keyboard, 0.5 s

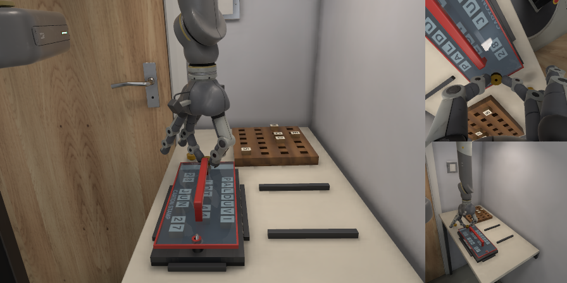R -25 290 665, 0 100 0, -77 0 64, 21, tips 0 -23 175, 30 108 170, 0 21 177, -30 107 170. Camera 354, -1 36 93, 100 4 0

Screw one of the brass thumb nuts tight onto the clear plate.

> q32 z5 thumb 0 -9 2 index 0 4 -2 middle 0 11 3 ring 0 0 -1
